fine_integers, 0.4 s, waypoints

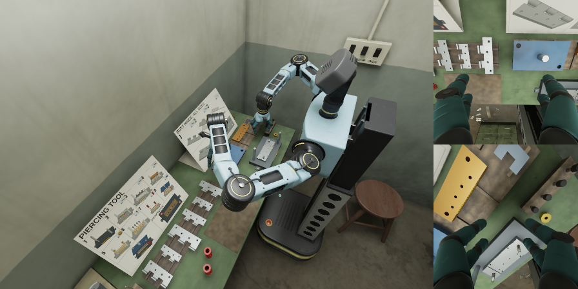R 357 -139 92, -1 1 -100, -77 -64 0, 59, tips 19 -38 131, 19 38 131, -19 38 131, -19 -39 131. L 424 236 221, 0 0 -100, 0 -100 0, 112, tips 19 66 131, 19 -66 131, -19 -66 131, -19 66 131. Base. Camera 84 742 1002, 37 -54 -75, -87 -49 -8
35697,-13933,9210,-28458,13258,147,5944,1863,-3774,13143,1857,3790,13106,-1857,3809,13104,-1857,-3855,13099,42371,23579,22106,31415,-4,-23,11170,1857,6610,13104,1857,-6606,13105,-1857,-6607,13105,-1857,6613,13102,0,0,0

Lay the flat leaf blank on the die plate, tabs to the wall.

42849,-23083,8860,-31290,3190,59,5979,1863,-3769,13147,1857,3871,13107,-1857,3797,13103,-1857,-3868,13097,42380,23588,22114,31415,-4,-25,11170,1857,6610,13104,1857,-6607,13105,-1857,-6607,13105,-1857,6614,13101,-17,20,1
